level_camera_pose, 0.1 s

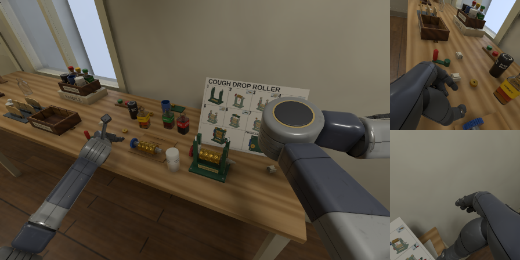R 504 270 398, -28 57 77, 94 0 33, 96, tips 15 -12 123, 21 106 124, 4 106 125, -13 107 122, -28 104 102. L -332 502 574, 31 62 72, 92 1 -40, 18, tips 16 -24 124, 16 -70 126, 7 -43 74, -10 -40 66, -21 -39 59. Base. Camera 582, 0 63 78, 100 0 0
R626567349472557577594500533096t500500500i500500500m500500500r500500500l500500500 L417625393531562572592501460018t500500500i500500500m500500500r500500500l500500500 B500500500

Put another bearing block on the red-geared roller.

R626568349472557577594501533096 L406629398531563571592500460018l501500500
